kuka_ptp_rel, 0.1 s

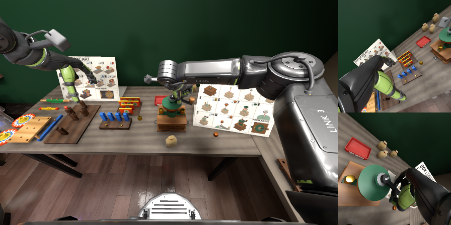R joints 105 13 -102 90 -112 97 -89, 527 -62 189, -9 -23 -97, 93 -36 0, 2, tips 18 34 106, 18 58 108, 7 44 64, -10 41 58, -21 41 52. L joints 99 69 -63 118 82 -95 47, 432 297 328, 0 0 -100, -100 0 0, 96, tips 15 9 124, 24 -101 125, 6 -103 125, -10 -40 68, -21 -39 61. Torso joints 370. Base. Head 0 47. Camera 102 3 559, 69 0 -73, 0 -100 0

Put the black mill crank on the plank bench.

R: PTP_REL {A1 0.69, A2 0.10, A3 0.43, A4 -0.21, A5 0.55, A6 0.39, A7 -0.62}
R: GRIP(0.5)
R: SET_middle({middle_x 0.0, middle_y 1.0, middle_z -1.5})
L: PTP_REL {A1 -0.16, A2 -2.00, A3 -0.37, A4 -0.04, A5 -0.93, A6 -0.29, A7 1.70}
L: GRIP(73.3)
L: SET_thumb({thumb_x 0.0, thumb_y -3.3, thumb_z 0.1})
L: SET_index({index_x -0.2, index_y 2.0, index_z 0.1})
L: SET_middle({middle_x 0.0, middle_y 3.0, middle_z 0.0})
